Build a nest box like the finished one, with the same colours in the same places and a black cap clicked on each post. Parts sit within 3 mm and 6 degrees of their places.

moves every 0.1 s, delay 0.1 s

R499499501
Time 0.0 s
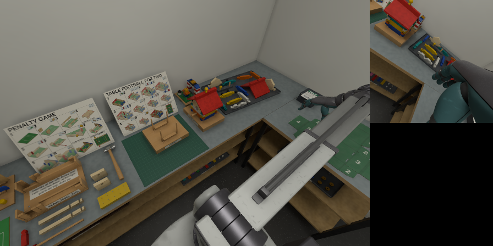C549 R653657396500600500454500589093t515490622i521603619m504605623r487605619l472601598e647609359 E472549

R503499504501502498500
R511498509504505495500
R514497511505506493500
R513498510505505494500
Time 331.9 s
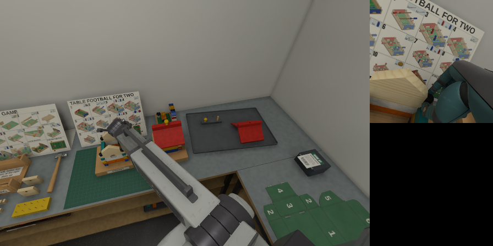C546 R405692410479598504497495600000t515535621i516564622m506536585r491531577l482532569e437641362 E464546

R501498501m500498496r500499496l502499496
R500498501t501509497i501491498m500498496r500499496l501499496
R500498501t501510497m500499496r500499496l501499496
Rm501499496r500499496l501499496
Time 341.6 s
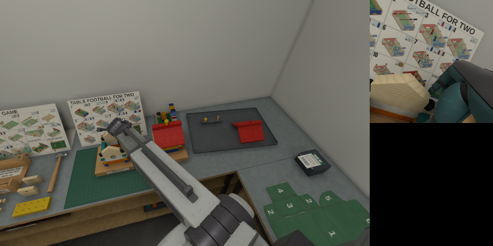C546 R406691410479598504497495600034t516503623i515568623m506537587r491531578l482532570e438640362 E464546

Rt499519499
hold
Rt500504499
hold
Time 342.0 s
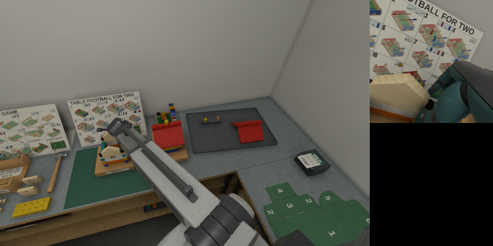C546 R406691410479598504497495600012t515525622i515568623m506537587r491531578l482532570e437640362 E464546

Rt500502500
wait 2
Rt500502499
hold
R502501499
R504502498
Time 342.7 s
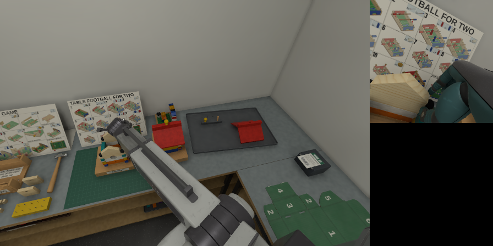C546 R406691410479598504497495600011t515527622i515568623m506537587r491531578l482532570e437640362 E464546

R504503497
R503503498t500500501
R502501499t500499500
hold
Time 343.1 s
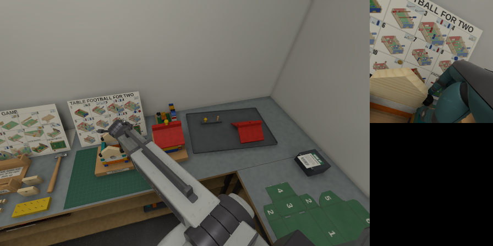C546 R407692409479598504497495600010t515528622i515568623m506537587r491531578l482532570e439641361 E464546

Rt500502500i500497500
Rt500504500i501494499
Rt500504500
Rt500504500
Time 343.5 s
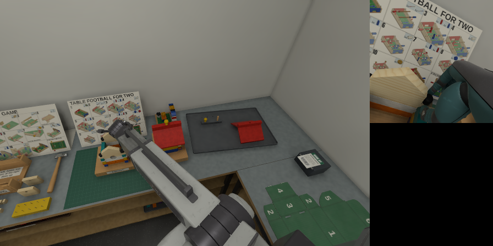C546 R407692408479598504497495600006t515530622i516565623m506537587r491531578l482532570e439641361 E464546

Rt500504500i499504500
Rt500504500i499505500
Rt500501499i500503500
Rt500504498i500496500m501499498r500499498l501500499
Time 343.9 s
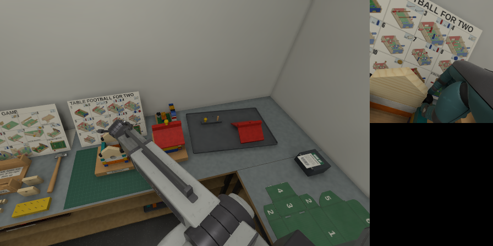C546 R407692408479598504497495600004t515533622i515567622m506537587r491531578l482532570e439641361 E464546

Rt501509497i501490499m501498496r500499496l501499496
Rt501510497i501490499m500498496l502499496
Rt501510497i501491498m500498496r500499496l502499496
Rt501511497i502490498m500498496r500499496l502500496
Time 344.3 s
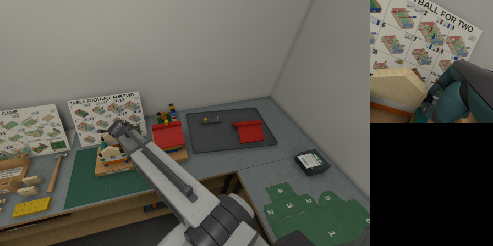C546 R407692408479598504497495600000t516535621i516564622m506535583r491531575l483531566e439641361 E464546

Rt501512497i502489498m500499496r500499496l501499496
Rt501512496m500499496r500499496l501499496
Rm500499496r500499496l501499496
Rm500499496r500499496
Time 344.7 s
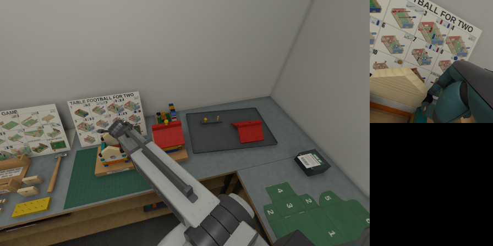C546 R407692408479598504497495600000t515535622i516563622m506533578r491529571l484530561e439641361 E464546

Ri501490498m500499496r500499496
Rm500499496r500500496l500501499
Rm501499496r500500496l500501499
R500500501
R500499501m500500497r500500496l500500499
R500498501
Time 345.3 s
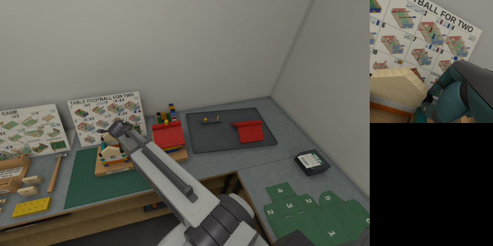C546 R407692408479598504497495600000t515535622i516563622m507532572r492528566l483531557e439641361 E464546

R500497501
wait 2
Ri501491498
Rt501506498i501496499r500500499
Rt500499500i500501500r500500501
Rr499500500
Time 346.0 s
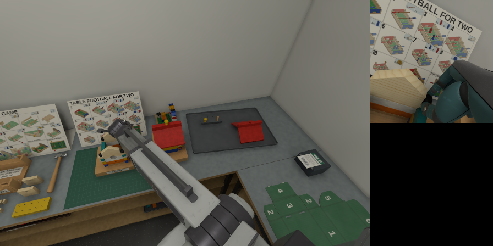C546 R407691408479598504497495600000t515535622i516563622m507532570r492528565l483531556e439640361 E464546

Ri500501500r500500499
Rt500499500i500501500r500500499
Rt500498500i499502500
Rt500494500i499505501m500500502r500500501l500500502
Rm500502506r500501506l500499505
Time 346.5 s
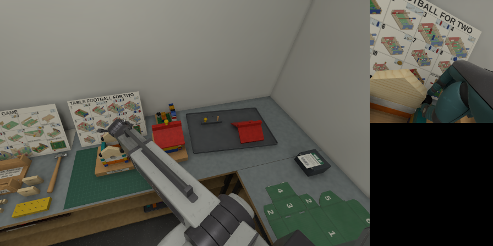C546 R407691408479598504497495600001t515532622i515565623m507532570r492528565l483531556e439640361 E464546

Ri500502500m500501506l499501507
Rm500502511l500500508
R500497501m500502507r500501503l500502508
R500491501m500503506r500501503l500501505
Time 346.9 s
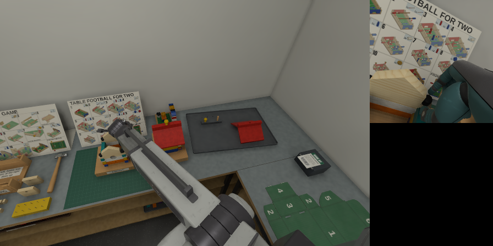C546 R407691408479598504497495600008t515528622i515568623m507533580r492529572l482530564e439640361 E464546

R500488501m499501503r500501503l500502504
R501488501m499501503r499501503l500501502
R501491501r499501503l500501502
Rm500501503l500501502
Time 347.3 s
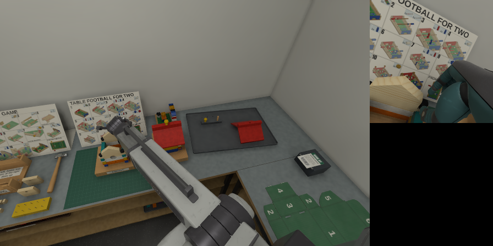C546 R407686409479598504497495600009t515528622i515568623m506535584r491531576l482532568e439636361 E464546

hold
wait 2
Rt500495501i500507500m500502505
Rt500483502i500519500m499515521
Rt500471501i505524499m498535533
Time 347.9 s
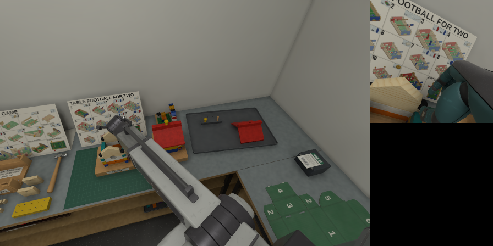C546 R407686409479598504497495600011t515527622i515569623m506537588r491531578l482533569e439636361 E464546

Rt500470500i506525497m500553530
Rt501480498i505518496m501549516
R500500500t500488498i505512497m502535504
Rm501519499
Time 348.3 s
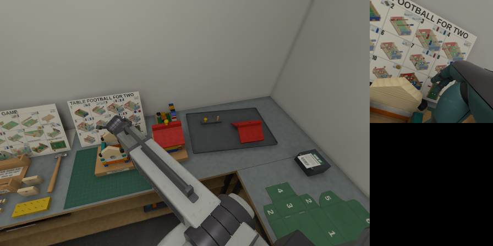C546 R407686409479598504497495600082t515495623i521598621m505586624r491531578l482533569e439636361 E464546

R500500501
R500499501t500502500i501498501m500498500l500500502
R502494501t500506500i500494502m500492500
R505487502t500509500i500491503m500488500
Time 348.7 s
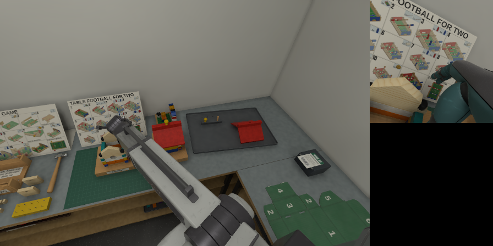C546 R407685408479598504497495600093t515490622i524603619m506604623r491531578l482533570e439635361 E464546

R515480504t500510500i500490503m500489500
R527476507501500499500t500511500i500490502m500489500
R538479512501499498500t500511500i500489501m500489500
R545484516501499498500t500510500i500489501m500489500
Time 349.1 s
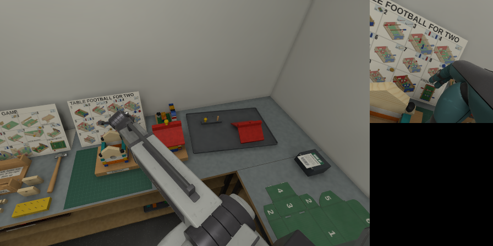C546 R414677410479598505497494600074t515502622i524592622m506590623r491531578l481532570e445629361 E464546

R549491519501499498500t500509500i500489500m500489500
R549496521501499497500t500507500i500489500m500489500
R549500523t500506500i500490500m500489500
R548502524501500498500t500506500i500490500m500495500
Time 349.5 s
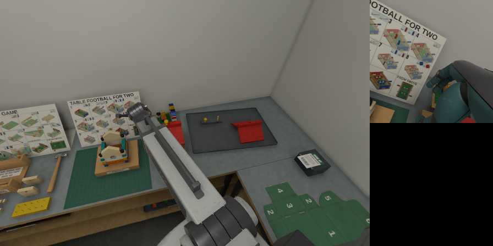C546 R434673418482598506495493600049t515513622i524578623m506576623r491531578l481532570e462625366 E464546

R547504524501500497500t500507500i500494500m500495500
R547506525501499497500t500508500i500495500
R547507525t500508500
R547508525501500498500t500504500
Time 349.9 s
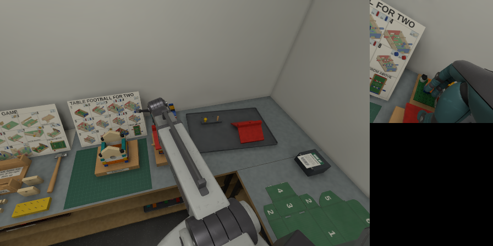C546 R456674428485599507493492599032t515521622i524568623m506568623r491531578l481532570e478626375 E464546

R546509525501500498500m500499500l501500500
R545510525501499498500t500506498i499497499m500497499r500499498l501500499
R546511525501499497500t500503500i499500500m500499500r500500499l501500500
R546511525i500501500m500501500
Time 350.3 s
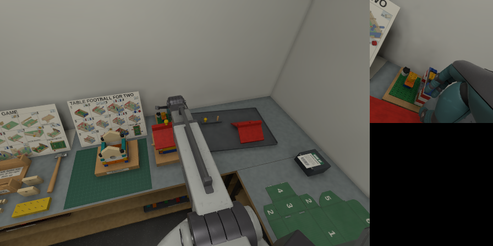C546 R476678439487599508492491599025t515526622i524566623m506567623r491531578l482532570e494629384 E464546

R545511525502500498500
R545512524502499498500m500501500
R546513523502499498500
R546513523502500498500
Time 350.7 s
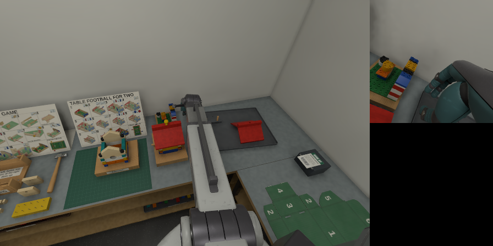C546 R497683450490599509490490599024t515528622i524567623m506567623r491531578l482532570e510634394 E464546

R546513522502500498500
R546514521502499497500
R547515520502499497500
R547515519502500498500
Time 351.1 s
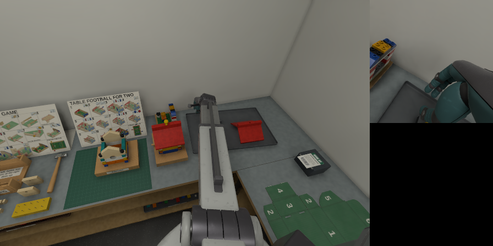C546 R518689460493599512489487599024t515528622i524567623m506567623r491531578l482532570e526640403 E464546

R547515518502500498500
R547516516502499498500
R546518513502499498500
R543520510502500498500
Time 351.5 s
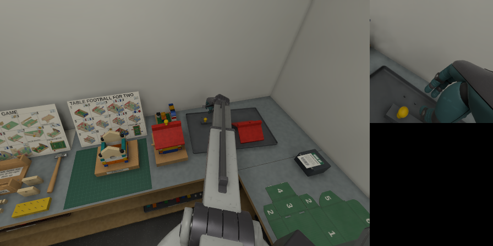C546 R539696468495599515487485598024t515528622i524567623m506567623r491531578l482532570e544646410 E464546

R535521506502500498500
R525519503501500498500
R513515501
R505511500
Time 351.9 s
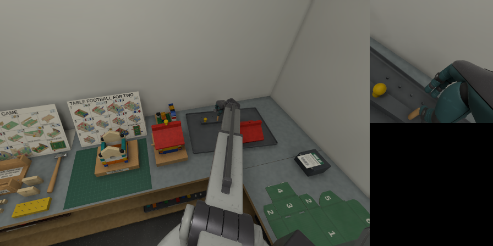C546 R555705471497598517486483597024t515528622i524567623m506567623r491531578l482532570e557655413 E464546

hold
R499501500
hold
hold
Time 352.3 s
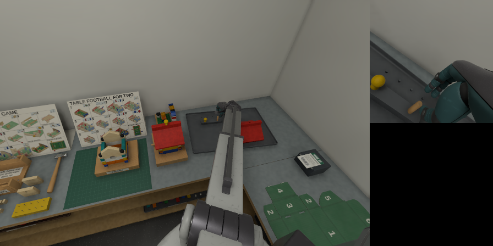C546 R556708471497599517486483598024t515528622i524567623m506567623r491531578l482532570e558657413 E464546

hold
hold
R498500500
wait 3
R498504500
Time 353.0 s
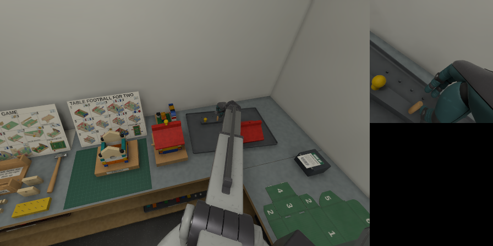C546 R556708471497599517486483598024t515528622i524567623m506567623r491531578l482532570e558657413 E464546

R497509500
R497513500
R498515500500501500500t500503500i500498500m500498500
R499513500t500506500i500495500m500495500
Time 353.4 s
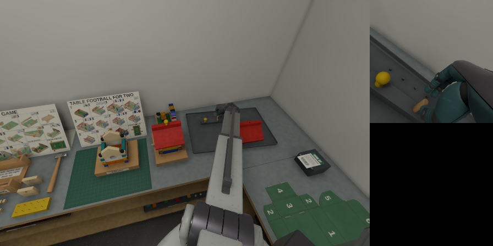C546 R555713471497599517486483598024t515528622i524567623m506567623r491531578l482532570e557660413 E464546

R500509500i500495500
R500505500t500506499i500495499m500495500
Rt500505500i500495499m500495500
Rt500504500m500495500
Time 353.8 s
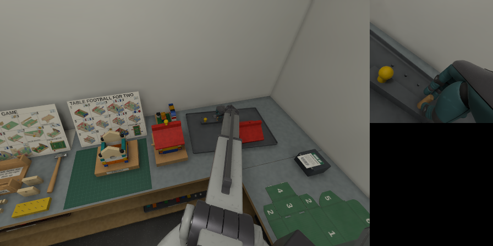C546 R555716471497598517487483598011t515535622i524561622m506561623r491531578l482532570e557664413 E464546

Rt500503500i500499500m500496500
Rt500499500m500497500
Ri500499500m500500499
Rt500502499i499500500m500499499
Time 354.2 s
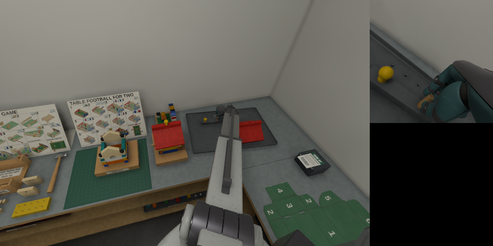C546 R555716471497598517487483598007t515536622i524559622m506558623r491531578l482532570e557664413 E464546

Rt500506498i500499500m500498499r500499498l501500499
R499499501r500499496l501499497
R499497501
R499493500t500504499r500499496l501500497
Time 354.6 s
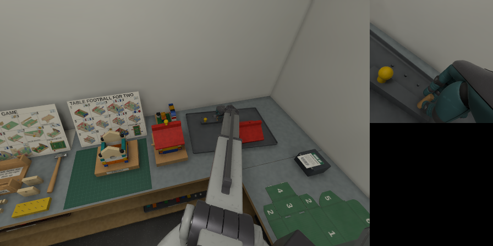C546 R555716471497598517487483598006t515537622i524559622m506557623r491531576l482532568e557664413 E464546

R499490500i499498499m500498499r500499496l501500498
R499489500
R499490500
R499494501
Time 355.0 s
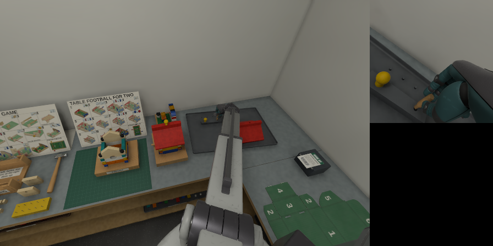C546 R555711471497599517487483598005t515538622i523559622m506557623r491530573l482531565e557660413 E464546

R499498501
hold
hold
R499495499500498499500
R499489498499496497500
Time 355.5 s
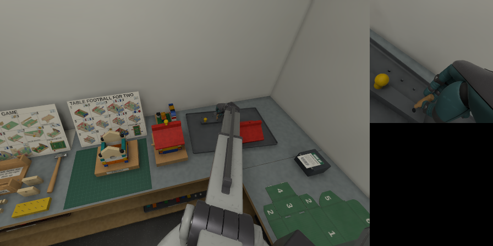C546 R555710471497598517487483598005t515538622i523559622m506557622r491530573l482531565e557659413 E464546

R499481493497493495500
R498473487496490493500
R496468480496487491500
R493467474496485490500
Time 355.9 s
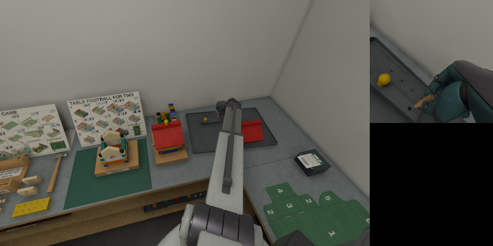C546 R555702467503599514476487596005t515538622i523559622m506557622r491530573l482531565e557650411 E464546

R491468471495485490500
R488470471495485490500
R485472471494485490500
R483473472494485490500
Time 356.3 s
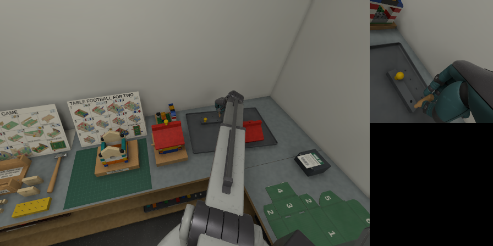C546 R552688455516598510454498589005t515538622i523559622m506557622r491530573l482531565e553636403 E464546

R481476472495485490500
R479478473495485490500
R477479474494484490500
R474481475494484491500
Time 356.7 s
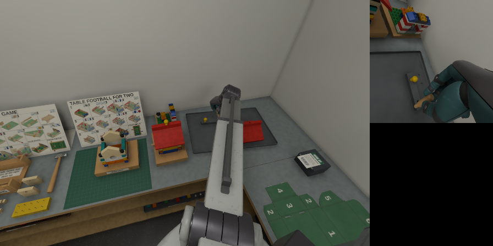C546 R545677442529595508436513575005t515538622i523559622m506557622r491530573l482531565e545624395 E464546

R473483476495485491500
R472484477495485490500t500503499i500499500m500497499r500500498
R470486477495484490500
R468487478495484491500
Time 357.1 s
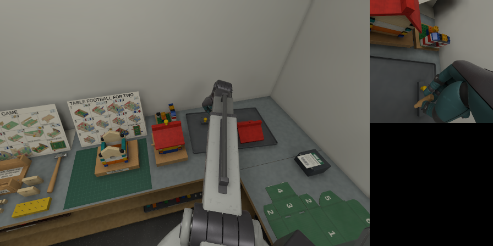C546 R535669431541591510423529557006t515538622i523559622m506557622r491530573l482531565e533615389 E464546

R467489479495485491500
R467490480495485491500
R466492480495484491500
R465494481496484491500
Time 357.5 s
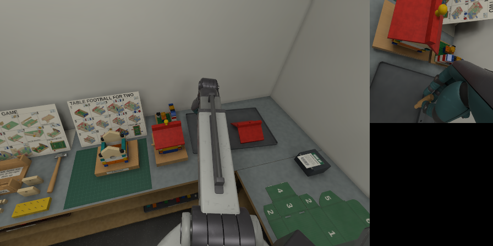C546 R521663421551585515417544535005t515537622i524559622m506557622r491530572l482531565e519610383 E464546

R464495481497484491500
R463496481497484491500
R462498481496484492500
R462499482497484492500
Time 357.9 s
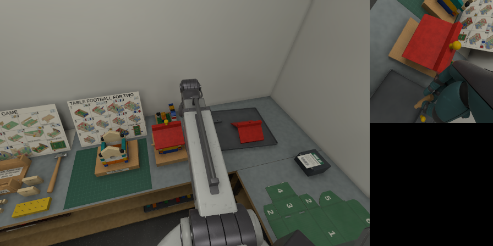C546 R506660412558578525419557512005t515537622i523559622m506557622r492530572l482531565e503608376 E464546

R462501482498484492500
R461502482498484492500
R461504482498483492500
R461505483498483492500
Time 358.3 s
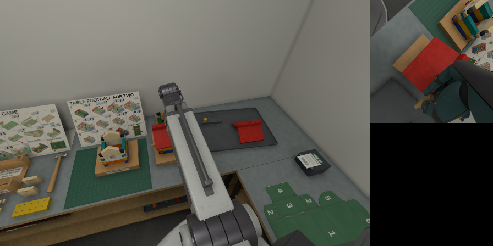C546 R489660404560571537427567490005t515537622i524559622m506557622r492530572l482531565e486608368 E464546

R461507482499484492500
R461509482500484492500
R461510482500483492500
R462511482500483492500
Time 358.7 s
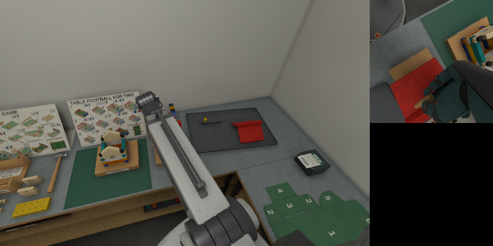C546 R471663396557563552441576473005t515537622i523559622m506557622r492530572l482531565e469612360 E464546

R463512481501484492500
R463514481502484492500
R463516481502484492500
R464517481502484492500
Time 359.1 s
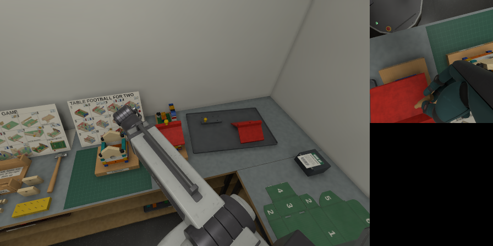C546 R454668388550554567461584462005t515537622i523559622m506557622r492530572l482531565e454618349 E464546

R465518480502484492500
R467519480503484492500
R468521480503484492500
R469522479503484491500
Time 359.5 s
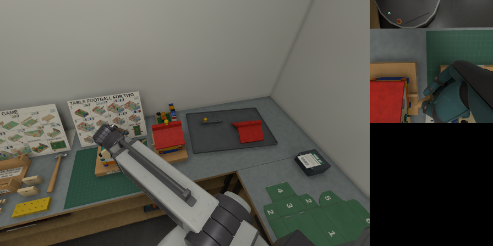C546 R438675379539545581482589459005t515537622i523559622m506557622r491530572l482531565e440627337 E464546

R470524479504484491500
R472525479504484491500
R474526479504485491500
R475526479505485491500
